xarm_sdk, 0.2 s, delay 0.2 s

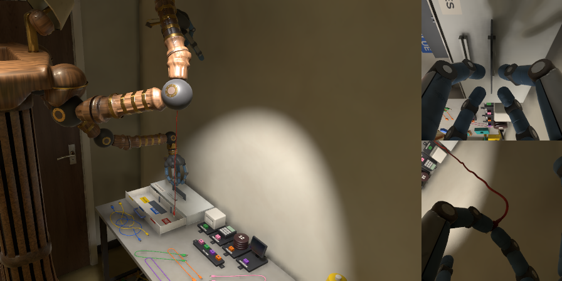R 596 -261 1040, 58 25 -78, 81 -7 58, 4, tips 0 -11 163, 116 0 177, 0 12 163, -116 0 177. L 793 61 151, 0 -34 -94, 70 67 -24, 34, tips 0 27 179, 26 0 179, 0 -27 179, -27 0 179. Base. Camera -294 -1619 1277, 57 72 -38, 80 -60 6
right.set_servo_cartesian([595.9, -261.1, 1040.4, 143.2, -14.0, 95.7])
right.set_gripper_position(18)
right.move_thumb(0.0, -11.4, 163.5)
right.move_index(115.6, 0.0, 176.9)
right.move_middle(0.0, 12.3, 163.5)
right.move_ring(-115.6, 0.1, 176.9)
left.set_servo_cartesian([792.8, 61.4, 151.0, -165.5, 13.9, 137.3])
left.set_gripper_position(146)
left.move_thumb(0.0, 26.6, 178.9)
left.move_index(26.4, -0.2, 179.1)
left.move_middle(0.3, -26.6, 178.5)
left.move_ring(-26.8, -0.4, 179.0)
base.move(0.0, 0.0, 0.0)

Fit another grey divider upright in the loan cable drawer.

right.set_servo_cartesian([596.5, -261.0, 1040.2, 143.2, -14.1, 95.7])
right.set_gripper_position(0)
right.move_thumb(0.0, -3.4, 157.3)
right.move_index(115.3, 0.0, 177.0)
right.move_middle(0.0, -1.6, 152.5)
right.move_ring(-115.5, 0.1, 176.9)
left.set_servo_cartesian([793.2, 49.1, 116.8, -165.5, 13.9, 137.3])
left.set_gripper_position(147)
left.move_thumb(0.0, 26.2, 179.0)
left.move_index(26.2, 0.1, 178.9)
left.move_middle(0.3, -26.7, 178.5)
left.move_ring(-26.9, -0.4, 179.0)
